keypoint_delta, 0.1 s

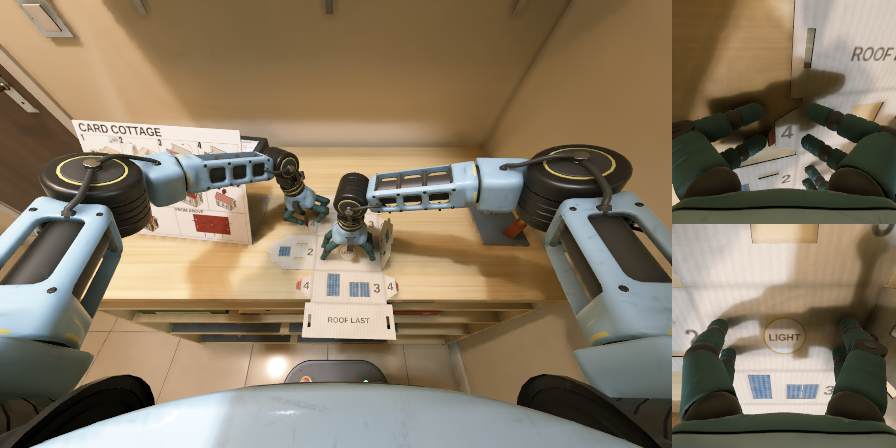R 33 541 303, 0 100 0, 100 0 -2, 112, tips 19 -66 131, 19 66 131, -19 66 131, -19 -66 131. L -74 554 421, 26 97 -1, 97 -26 -1, 35, tips 19 26 110, 19 -26 110, -19 -26 110, -19 26 110. Base. Head 0 54. Camera 554, 0 81 59, 100 0 0

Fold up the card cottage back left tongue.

R501513500511500499489499500t500505502i500490503m500488504r500509503 L504502501t500500499i500499500m500500500r500500500 B500500500
